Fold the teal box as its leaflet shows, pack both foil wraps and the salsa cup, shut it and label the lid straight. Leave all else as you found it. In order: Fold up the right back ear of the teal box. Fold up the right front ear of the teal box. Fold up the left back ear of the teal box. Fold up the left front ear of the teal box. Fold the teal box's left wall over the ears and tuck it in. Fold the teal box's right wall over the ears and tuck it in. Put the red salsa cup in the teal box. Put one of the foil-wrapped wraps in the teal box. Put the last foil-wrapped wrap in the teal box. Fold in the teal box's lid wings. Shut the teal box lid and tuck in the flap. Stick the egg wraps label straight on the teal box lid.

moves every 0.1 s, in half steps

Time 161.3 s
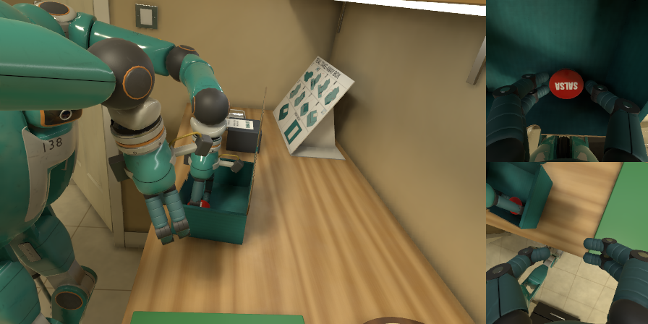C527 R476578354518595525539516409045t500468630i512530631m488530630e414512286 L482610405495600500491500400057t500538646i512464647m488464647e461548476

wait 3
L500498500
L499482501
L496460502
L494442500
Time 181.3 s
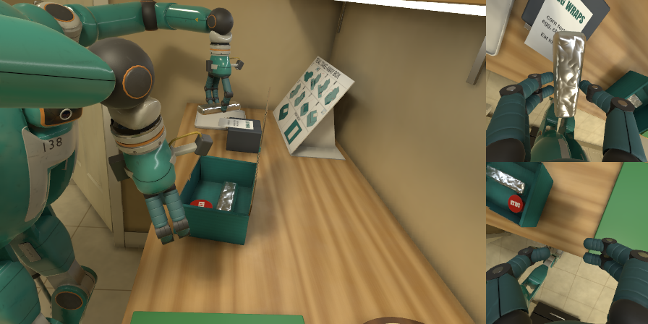C527 R476578354518595525539516409045t500468630i512530631m488530630e414511287 L486580492507599492558490419038t500528645i512473647m488473646e423527543

L510508395500466497500
L511504396497464497500
L511506396497464497500
L513506395497464497500
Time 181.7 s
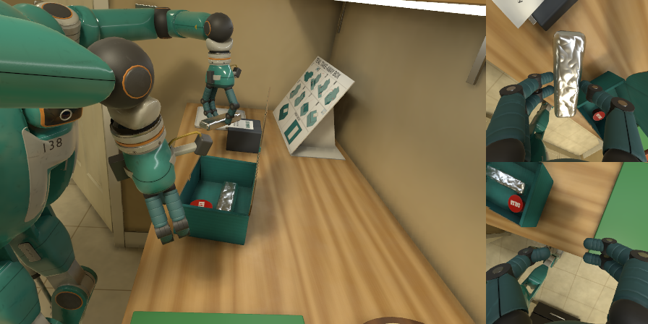C527 R476578354518595525539516409045t500468630i512530631m488530630e414511287 L489582469511599494576488437038t500528645i512473647m488473646e437531532

L511506393497466497500
L511504396498466496500
L510502398498466496500
L511502396496466496500
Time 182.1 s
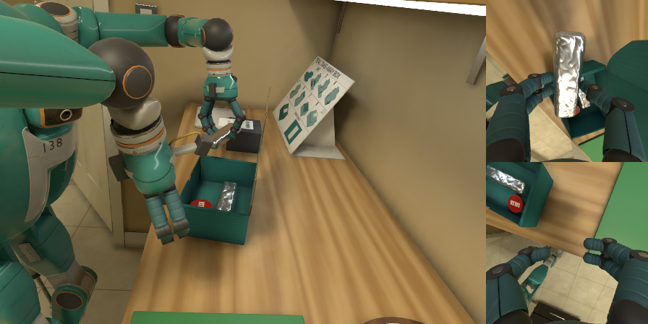C527 R476578354518595525539516409045t500468630i512530631m488530630e414511287 L491583449514599496588486455038t500528645i512473647m488473646e451533515

L511504396496466496500
L510504398496466496500
L510512406496470496500
L510528422497474497500
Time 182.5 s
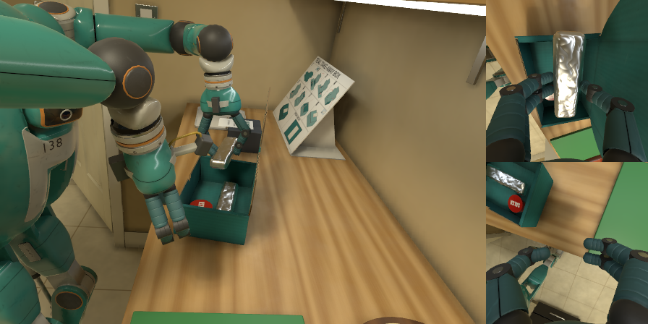C527 R476578354518595525539516409045t500468630i512530631m488530630e414511287 L494584424518598498597482482038t500528645i512473647m488473646e459535496

L511558453497484497500
L511582483
L508580500
L506562500500500500500
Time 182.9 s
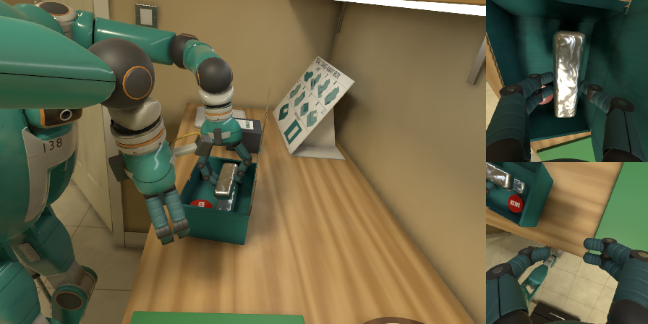C527 R476578354518595525539516409045t500468630i512530631m488530630e414511287 L496599417519598498598481489038t500528645i512473647m488473646e460543489

L504540498
L503526500
L501512501
hold
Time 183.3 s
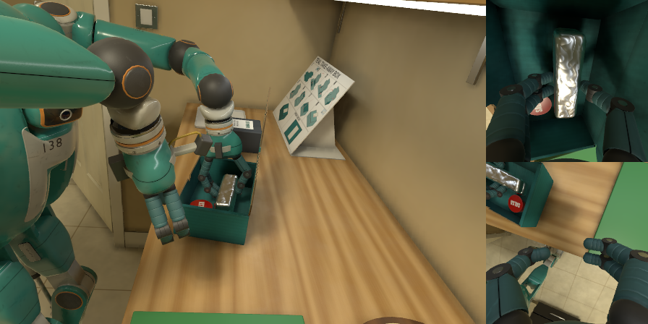C527 R476578354518595525539516409045t500468630i512530631m488530630e414511287 L497605417519598498598481489038t500528645i512473646m488473646e460546489

hold
Lt500497500i500503500m500502500
Lt500499500i500499500m500499500
Lt500501500i500498500m500498500
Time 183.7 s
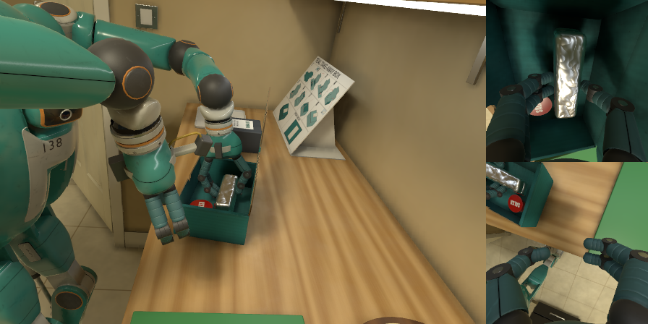C527 R476578354518595525539516409045t500468630i512530631m488530630e414511287 L497606417519598498598481489039t500529645i512473647m488473646e460547489

Lt500502500i500497500m500497500
Lt500502500i500497500m500497500
hold
Lm500499500
Lt500501500i500499500
Li500499500m500499500
Lt500501500
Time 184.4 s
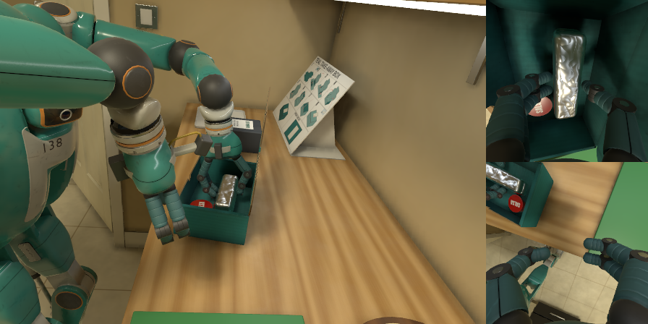C527 R476578354518595525539516409045t500468630i512530631m488530630e414511287 L497606417519598498598481489045t500531645i512469647m488470646e460547489

R512490514500492497500 L499490499t500501500
R530470538500480492500 L497472500
R543454556501472487500 L496454502
R546450562502470486500 L494440500
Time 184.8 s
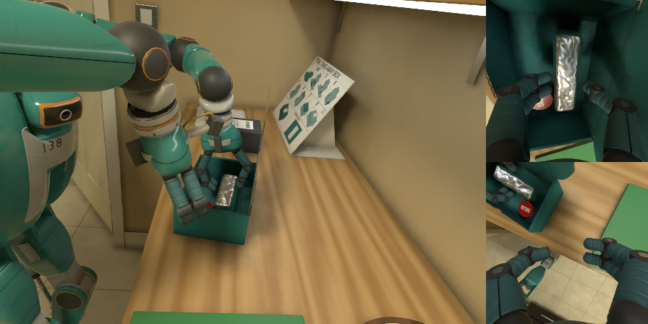C527 R482573361520594528551514415045t500468630i512530631m488530630e419510290 L496600417519598498598481489046t500532645i512469647m488469646e460544489

R548452560502470486500 L493434502500504500500t500499500i500501500m500501501
R548454558501470484500 L493434505500510500500
R554460553501476487500 L493450510503520500500
R565470541501482490500e546492545 L498470514503530500500
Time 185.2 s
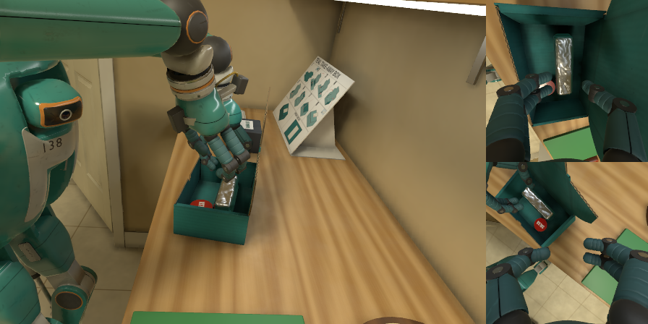C527 R491563372523592533568509427045t500468630i512530631m488530630e429510298 L495588418519598497597481484045t500532645i512469647m488469647e460537491

R579482527500490494500e547500546 L499486516503534500500
R590492515498496496500e550512549 L499488516503536500500
R571502506e540514539 L499490516503536500500
R534498501e515504519 L501486517501536499500
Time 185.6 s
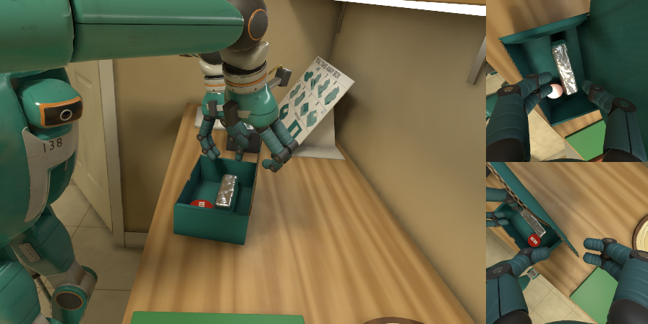C527 R509560378523591535573507432045t500468630i512530631m488530630e440511309 L495584422518598494588481456045t500531645i512470647m488470647e459535496

R507498498e500500503 L498488517501536499500
Re499498499 L496488516503536497500
L499492516503536497500
L502488515503536497500
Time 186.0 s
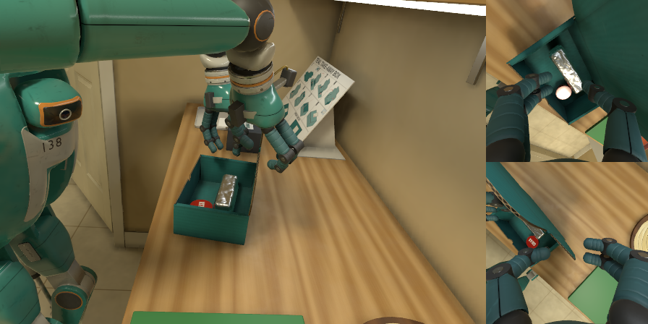C527 R510560378524591534573507432045t500468630i512530631m488530630e440511309 L494582425518598491574480436045t500531645i512470647m488470647e458534501

L499486516503536497500
R499500501 L496488516501536499500
L498488517503534497500
L501488517501534496500
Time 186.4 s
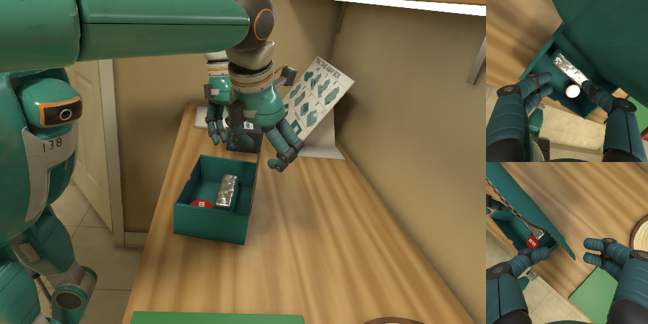C527 R510560378524591534573506432045t500468630i512530631m488530630e440511309 L494579428517598488554480418045t500531645i512470647m488470647e456532505

L499488516501536496500
L498490517501536496500
L498488517501536496500
L499488516501536496500
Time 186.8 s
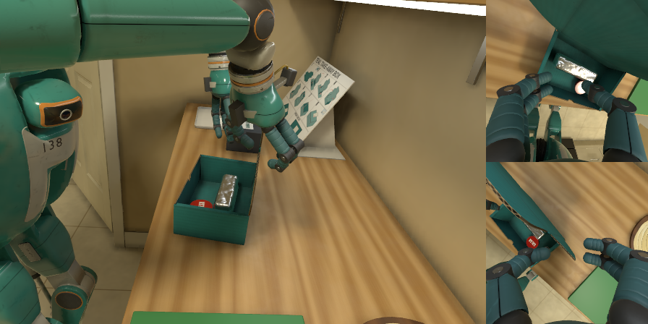C527 R510560378524591534573506432045t500468630i512530631m488530630e440511309 L494576432516597483526480406045t500531645i512470647m488470647e454532510

L499488516503536494500
L499488516503536494500
L499488516503534494500
L498488517501534493500
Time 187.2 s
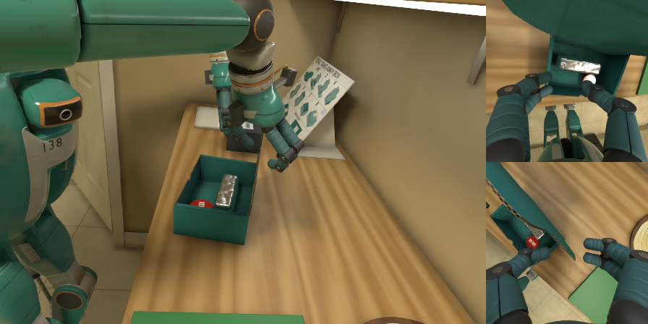C527 R510560378524591534573506432045t500468630i512530631m488530630e440511309 L493573436516597481499481402045t500531645i512470647m488470647e452531513

L498488517501536493500
L499488516503536494500
L499488516501534493500
L501488517501534493500
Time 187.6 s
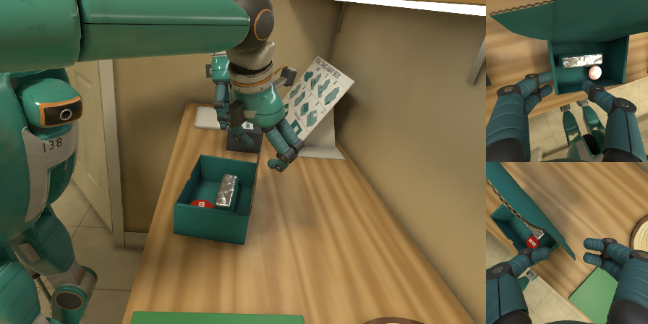C527 R510560378524591534573506432045t500468630i512530631m488530630e440511309 L493571439516596477471482406045t500531645i512470647m488470647e449530517

L498488517501536493500e488492516
L498488517501536493500e487492518
L502486518500534492500
L506486520500534492500
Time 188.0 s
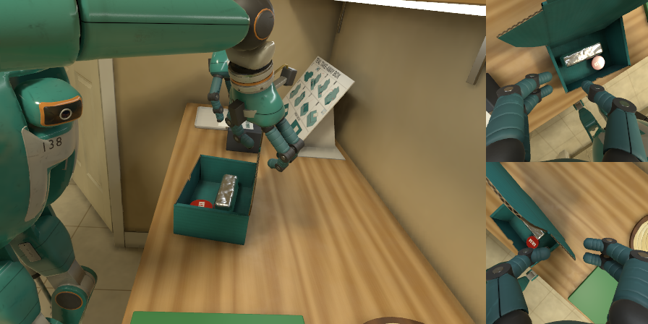C527 R510560378524591534573506432045t500468630i512530631m488530630e440511309 L493568443515595473446485417045t500531645i512470647m488470647e446529521

L512480522498534490500
L518476525495534487500
L524472527494534486500
L525472529494532486500
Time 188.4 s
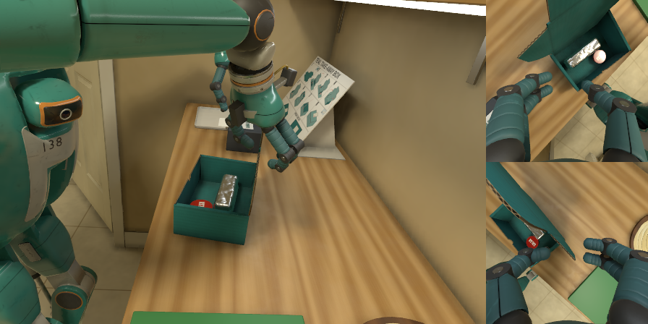C527 R510560378524591534573506432045t500468630i512530631m488530630e440511309 L496563448515593468428488432045t500531645i512470647m488470647e444529525

L535474521495528487500
L548480509498522490500
L568488492498516493500
L587496480
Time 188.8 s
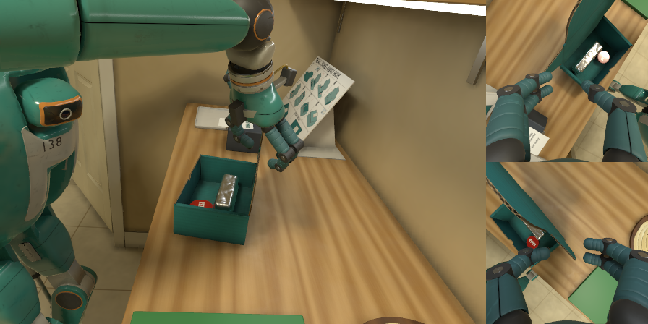C527 R510560378524591534573506432045t500468630i512530631m488530630e440511309 L507558450516591461415493448045t500531645i512470647m488470647e446529522

L574500479
L536500487
hold
hold
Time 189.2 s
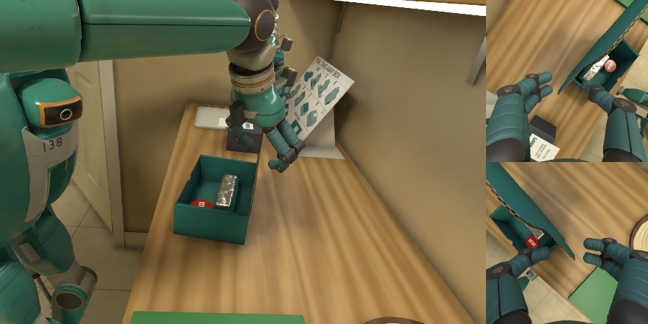C527 R510560378524591534573506432045t500468630i512530631m488530630e440511309 L517558447516591461414493449045t500531645i512470647m488470647e451529513

hold
hold
hold
hold
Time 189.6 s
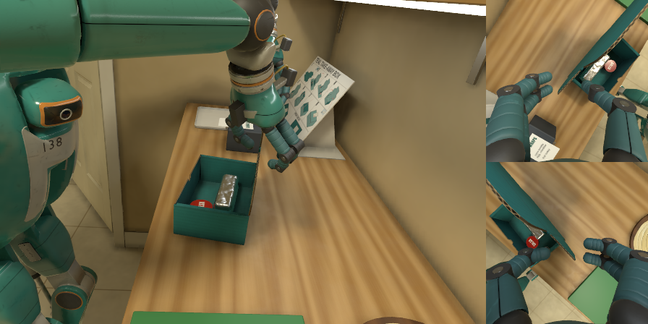C527 R510560378524591534573506432045t500468630i512530631m488530630e440511309 L517558447516591461415493449045t500531645i512470647m488470647e451529514

L500500500
hold
hold
R502526510501504501500 L500526489501496501500
R504552520500508503500 L499550480503492503500
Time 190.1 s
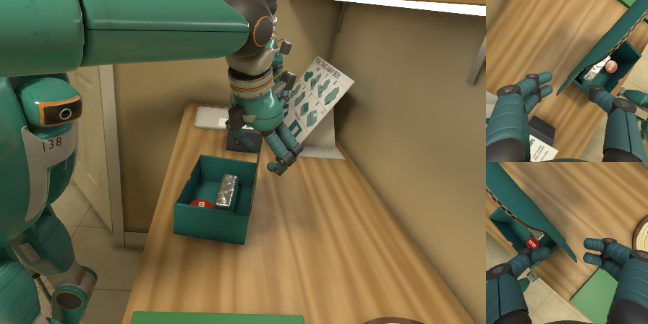C527 R510564380524591534572507431045t500468630i512530631m488530630e440511310 L517562446516591462416493447045t500531645i512470647m488470647e451530513

R507564522499510504500 L500562476502492504500
R505556521499512504500 L501552479502488504500
R500538511500520506500 L498534490500478506500
R497516503503528506500 L496510499497470506500
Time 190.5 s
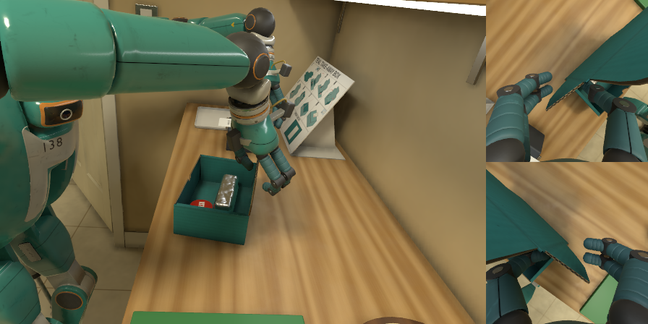C527 R511574383525592531562510422045t500468630i512530631m488530630e444515313 L517571443518592465424490436045t500531645i512470647m488470647e452534512

R496504499505532507500 L496502502496466507500
R496502499506534508500 L496502502498466509500
R496502499506536505500 L494504503498466509500
R494500500504536504500 L493502502497466506500
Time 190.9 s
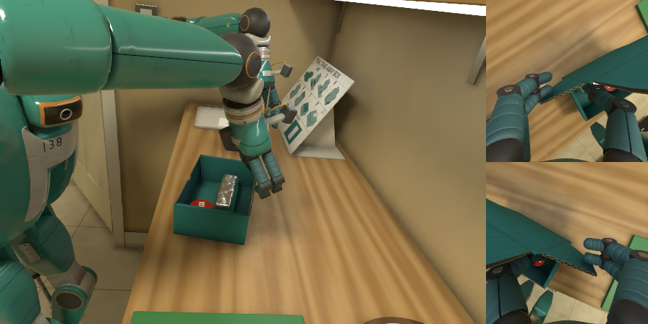C527 R510575383528592527539515409045t500468630i512530631m488530630e443514313 L516572443521592468443485419045t500531645i512470647m488470647e452534513

R490500502504534504500e497482503 L490500499496464504500
R492500503504536504500e497482506 L489500498496464504500
R492502503504536504500e499486504 L489502498496466504500m500500499
R492502506506536503500e500488506 L490502496496466504500m500501499
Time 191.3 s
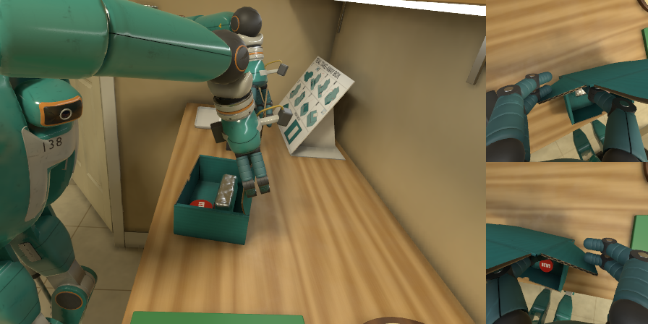C527 R509575383532592522513519403045t500468629i512530631m488531630e442510313 L514572443526592472467481408045t500531645i512470647m488468647e451533515

R490502507506536503500m500499500e500490506 L490504493496464504500t500501500
R490500507506536503500e500488508 L490500493494464503500
R491502510507536501500m500498500e502488510 L490502491493464502500m500503499
R489504515508536500500m500497500 L487502488492464500500
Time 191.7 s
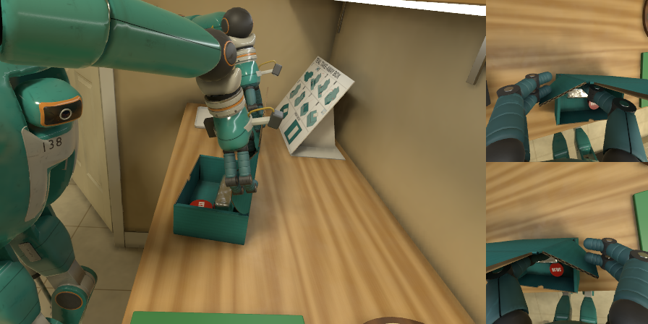C527 R507575384536592517486524404046t500468629i512530631m488532631e442508315 L511572442532592476493477403045t500530645i512470647m488468646e450533516

R489504517508536497500 L485502484491464498500m500504500
R488502522507534495500 L484502479491466495500t500503501
R489500539505524488500m500497500 L480504465493476490500
R489502550504514484500m500497500 L477504454492486488500m500505500
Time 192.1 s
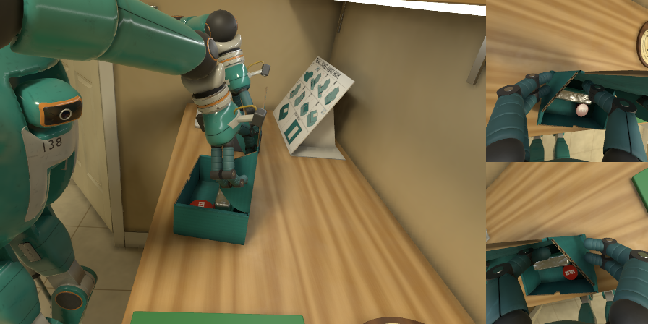C527 R504575390545588513468529410045t500469629i512530631m488532631e444506318 L508573437541588479512471405047t500533646i512470647m488467647e450534516

R493502537502508489500m500496500 L485502467495492490500t500499500m500506500e505498491
L494502486m500506500
R500500503500500500500 Lm500506499
hold
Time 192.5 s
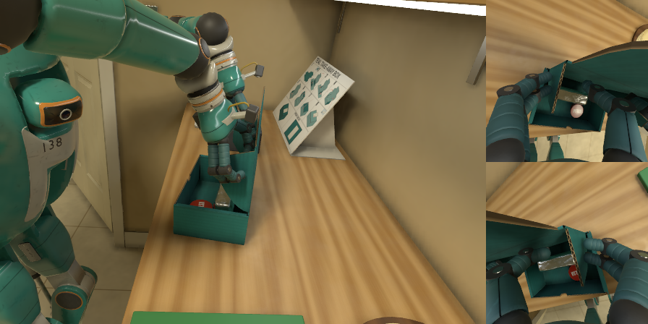C527 R504576393548587512467531411045t500468629i512530631m488531631e445506321 L506573434545587479514470406045t500532646i512470647m488469647e451533514

Rm500497499 Lm500505499
hold
hold
R501498499500498500500 L501500501500504500500
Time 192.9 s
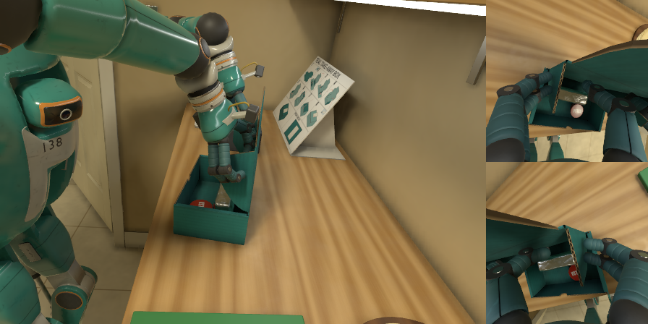C527 R504576393548587512467531411045t500468629i512530631m488530631e445506321 L506573434544587478513470406045t500532646i512470647m488470647e451533514

R501494484497486503500 L505494515503516503500
R502490469493472505500 L510488531507528504500
R503488462492466506500 L513486536509534502500
R504486460493464505500 L513486536507534504500
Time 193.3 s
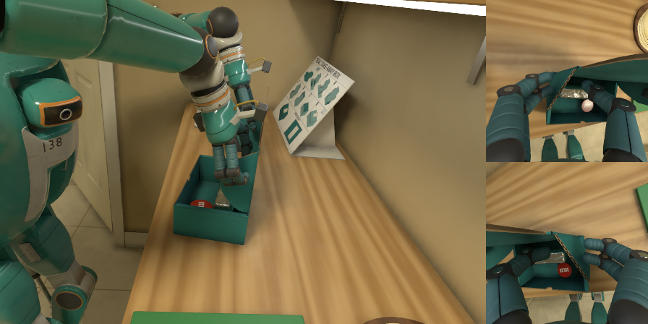C527 R504573387542589517486526404044t500468629i512530631m488529630e442506315 L508571440538589474493475404044t500532646i512470647m488472646e449532518

R501478466494464503500m500499499 L510480534506536503500m500501500
R499470472494464503500m500502500 L507470528504536501500m500498500
R499464477496464502500 L502464524504536501500m500497501
R498462479497462500500t500498501i500503501m500505502 L504462522503536500500t500501500i500498500m500495501
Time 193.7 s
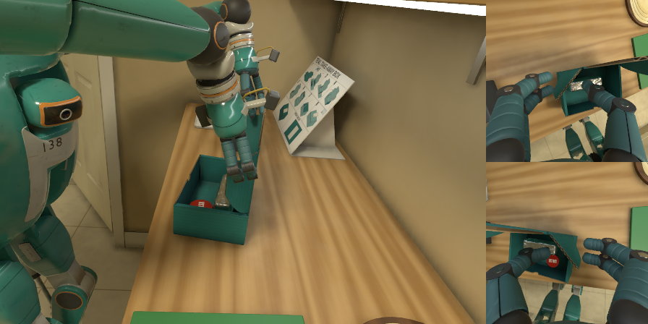C527 R504566382535590526512523403044t500468630i512530631m488530630e438506309 L509564446528590468468477408044t500532646i512470647m488471647e447530521

R501460479497464497500t500494508i500512513m500513514 L504464522501536499500m500496500
R502462480495466493500t500489514i500508513m500509513e485492486 L502470521500536497500
R511466480490470488500t500489513 L502484521501536493500
R518468481484474482500i500504505m500503505 L504498522502536489500
